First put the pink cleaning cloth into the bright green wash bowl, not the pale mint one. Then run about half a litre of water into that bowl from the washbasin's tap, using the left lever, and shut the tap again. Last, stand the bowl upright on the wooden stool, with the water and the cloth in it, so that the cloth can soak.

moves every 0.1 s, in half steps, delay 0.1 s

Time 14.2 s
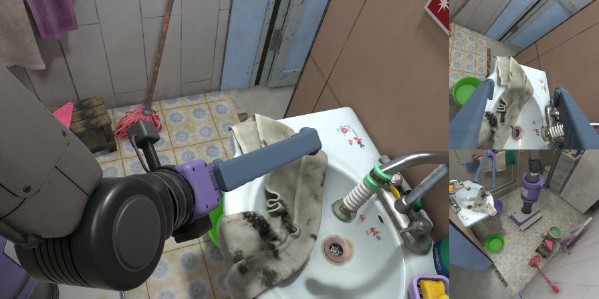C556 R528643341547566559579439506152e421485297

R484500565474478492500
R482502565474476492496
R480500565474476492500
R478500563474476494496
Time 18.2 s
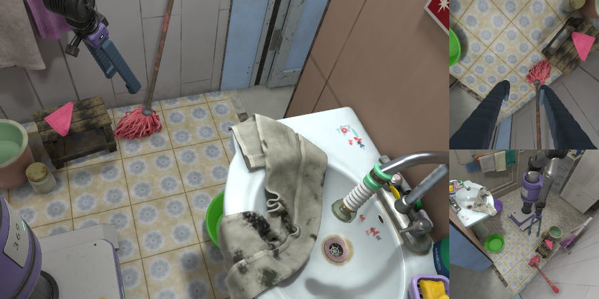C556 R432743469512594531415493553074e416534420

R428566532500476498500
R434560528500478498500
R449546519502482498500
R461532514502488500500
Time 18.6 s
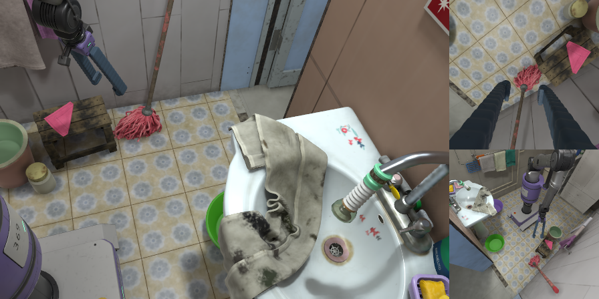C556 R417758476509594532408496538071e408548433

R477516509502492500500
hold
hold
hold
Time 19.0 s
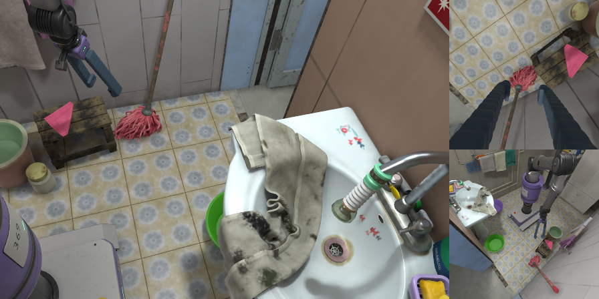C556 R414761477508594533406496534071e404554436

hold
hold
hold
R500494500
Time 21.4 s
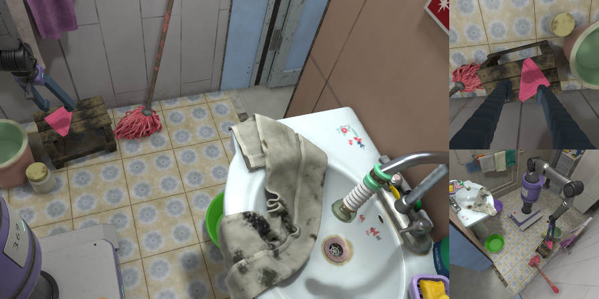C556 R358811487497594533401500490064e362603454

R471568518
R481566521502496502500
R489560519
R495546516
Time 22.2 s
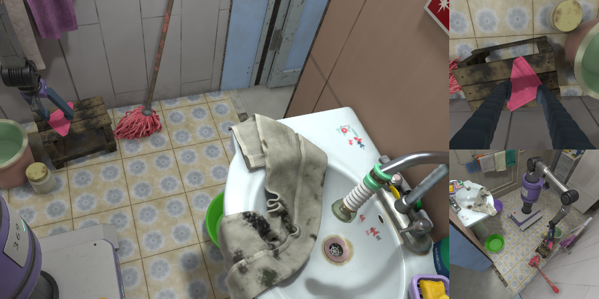C556 R353830493495594534401500486064e359622455

hold
R500510506
R499520510
R497526510
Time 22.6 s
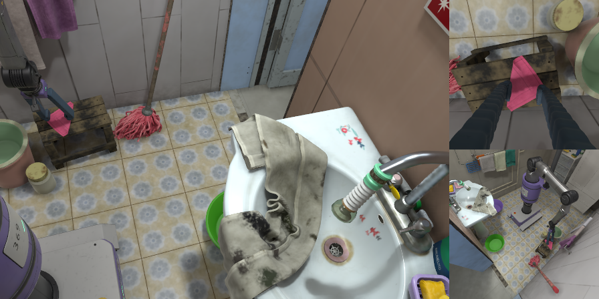C556 R353832494495594534401500486064e359623455

R498524508
R498524508
R497520510
R498512504
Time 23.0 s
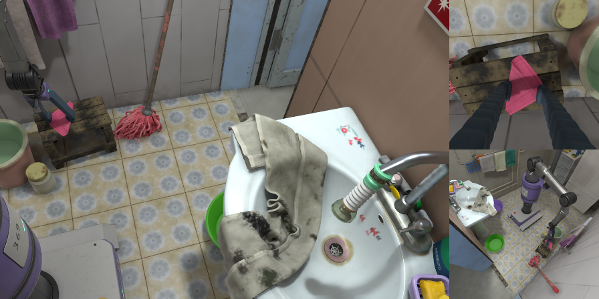C556 R352838496495594534401500486064e359629454

R500510502500500500497
R500510500500500500508
hold
hold
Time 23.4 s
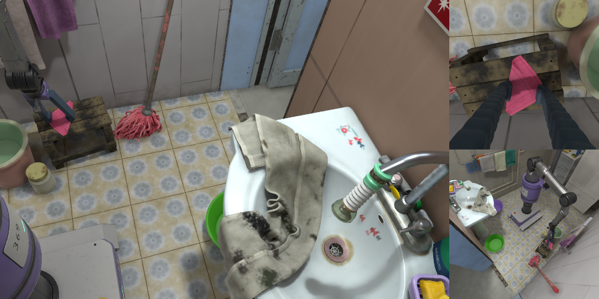C556 R352838496495594534401500486062e359630454

hold
hold
hold
hold
R500510500500500500492
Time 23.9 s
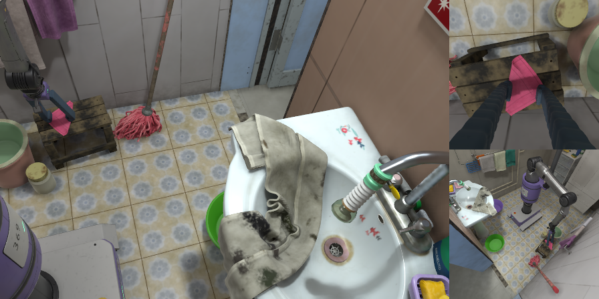C556 R352838496495594534401500486062e359630454

R500508500
hold
R500508498502500500500
R500508498502500500490
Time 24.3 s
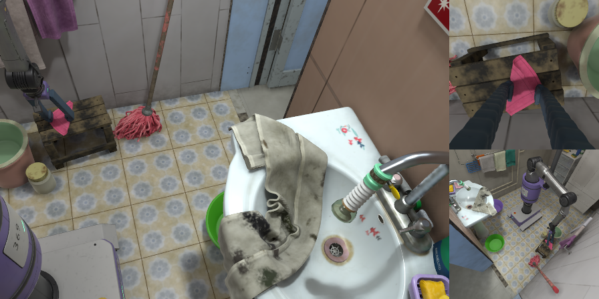C556 R352837497495594533401500486054e359630454

hold
R502508498500500500492
hold
R500506496500500500492
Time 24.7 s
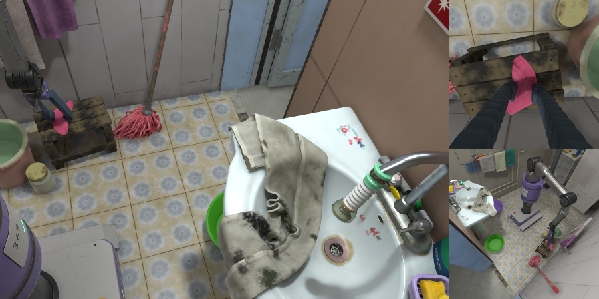C556 R352837497495594534401500486037e359630454

hold
R500506498500500500497
hold
R500504498500500500494
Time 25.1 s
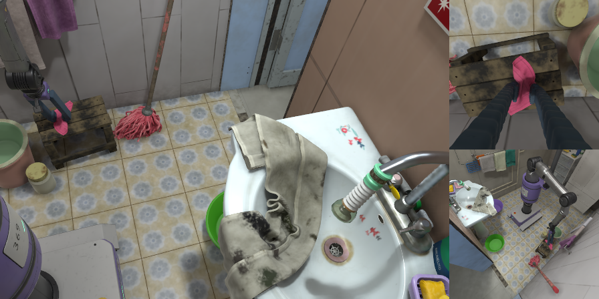C556 R352837497495594534401500486027e359630454

hold
R500504498500500500497
hold
hold
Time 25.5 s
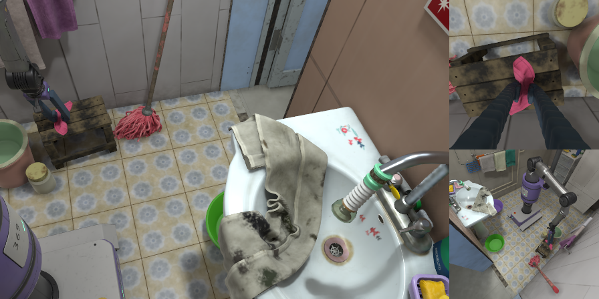C556 R352837497495594534401500486019e359630454

R500504498500500498494
R500502498
hold
hold
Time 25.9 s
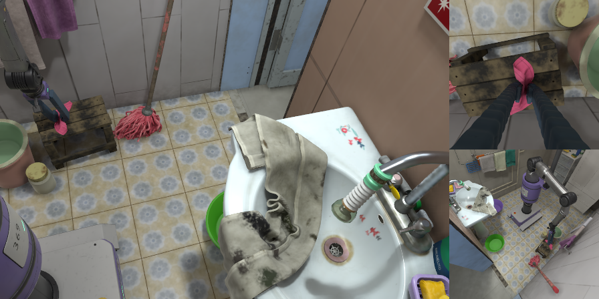C556 R352837496496594534401500486013e358629454

hold
hold
hold
hold
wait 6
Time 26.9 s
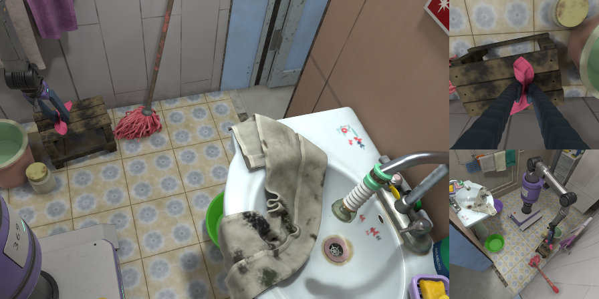C556 R352837497495594534401500486013e358630454

hold
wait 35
R500502498500500500493
R500502498500500500493
R500502498500500500494
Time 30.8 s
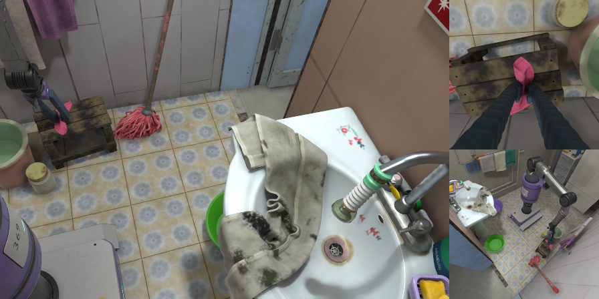C556 R352837497495594534401500486013e358630454

R502502498500500500495
hold
R500502498
hold
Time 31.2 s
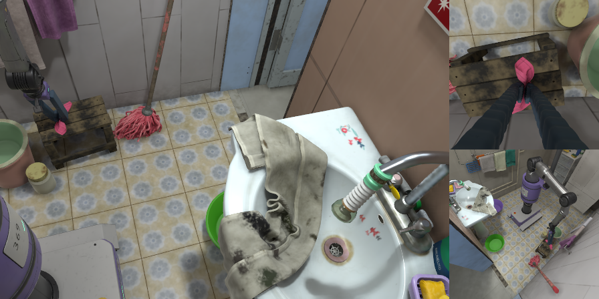C556 R352837496495594534401500486001e359630454

hold
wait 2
R502482496
R504460494
R506436492
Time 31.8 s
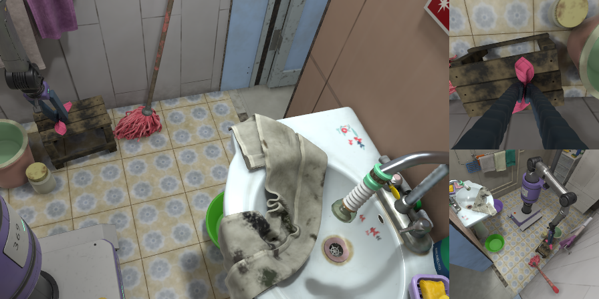C556 R352836496495594534401500486001e359628454

R508424492
R510418493500502500500
R514418495
R524418495498500498500
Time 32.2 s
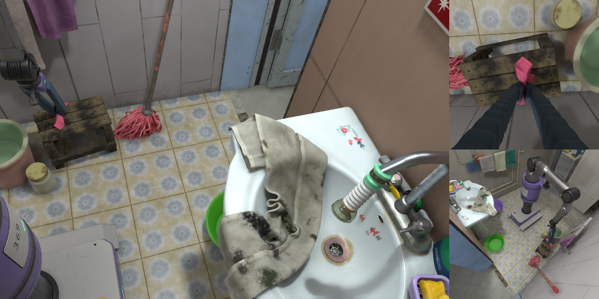C556 R354821495495594535401500487001e360614455

R538422494498500496500
R558434497498500496500
R578448503500500494500
R592468503500498494500
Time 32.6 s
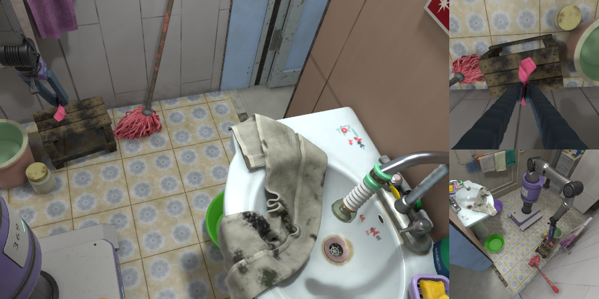C556 R363805494497594535401502487001e367597454

R600486504502498492500
R608502502503498490500
R610510501503498490500
R608512496503498490500
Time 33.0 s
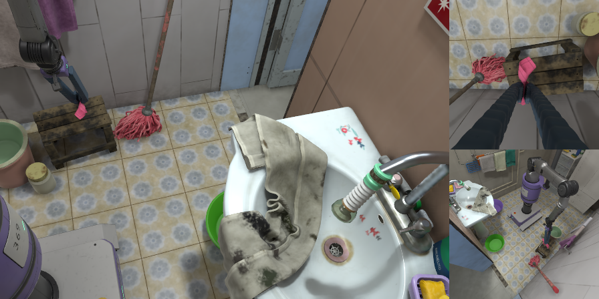C556 R384802494500593536401506485001e384594453

R607512492501498488500
R605510488501498488500
R607510486501498488500
R607512482501498488500
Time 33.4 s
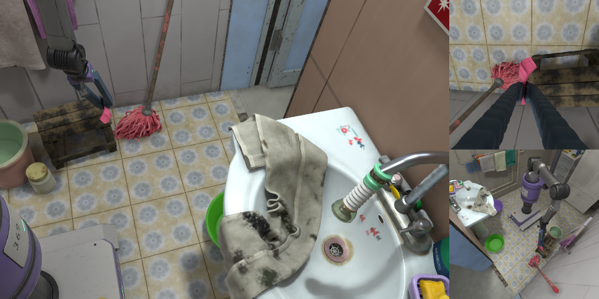C556 R407805493505593536402512482001e402598452

R607512478501498490500
R606512474501498490500
R606512472501498488500
R604510470499498488500
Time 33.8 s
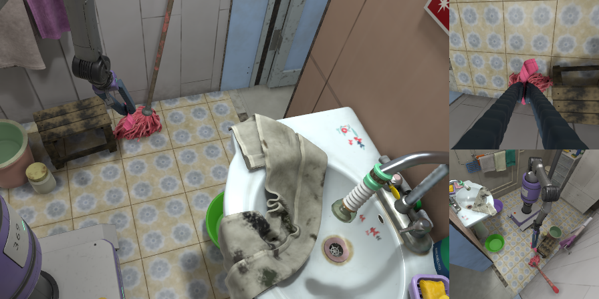C556 R430808489509592537404518480001e420601448

R600510466499498488500
R601512460499500488500
R599514458499500488500
R597514456497502490500
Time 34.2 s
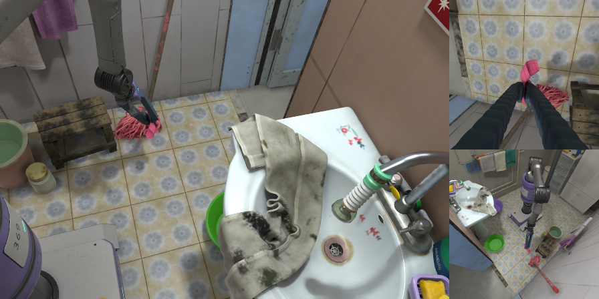C556 R453811481515592537406524478001e437605442

R597516454497502490500
R595516450495502488500
R593516447495504488500
R590518443495506490500
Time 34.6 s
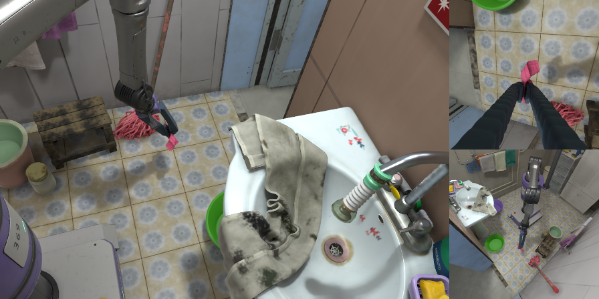C556 R474815471521591535407530478001e452610435

R586520441495506490500
R586522437495508490500
R584522435495510490500
R582524431493510490500
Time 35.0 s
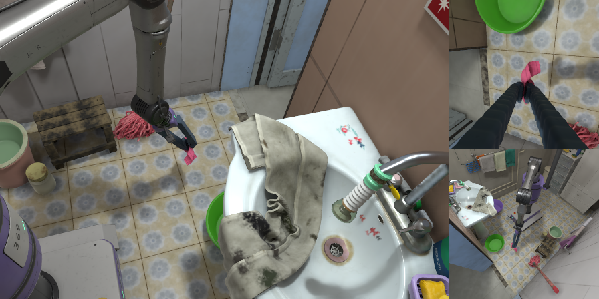C556 R493820458528591531408535480001e465615426

R578524431493510490500
R576526428493512490500
R575526424490512491500
R571528422490512491500
